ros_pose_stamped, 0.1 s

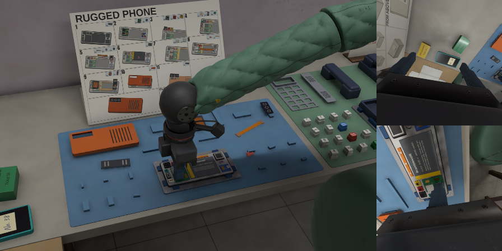R 640 -62 788, -1 0 -100, -98 18 0, 0. L 784 424 996, 0 0 -100, 0 -100 0, 110. Camera 34 266 1506, 67 -38 -64, -47 -88 4
right_pose: {position: {x: 0.6399, y: -0.0623, z: 0.7885}, orientation: {x: 0.641, y: -0.767, z: 0.000, w: 0.003}}
right_gripper: {position: 0.0000}
left_pose: {position: {x: 0.7844, y: 0.4238, z: 0.9956}, orientation: {x: 1.000, y: 0.000, z: -0.001, w: 0.000}}
left_gripper: {position: 0.1100}

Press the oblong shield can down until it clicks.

right_pose: {position: {x: 0.6410, y: -0.0626, z: 0.7914}, orientation: {x: 0.642, y: -0.767, z: -0.001, w: 0.002}}
left_pose: {position: {x: 0.7854, y: 0.4240, z: 0.9957}, orientation: {x: 1.000, y: 0.000, z: -0.001, w: 0.000}}
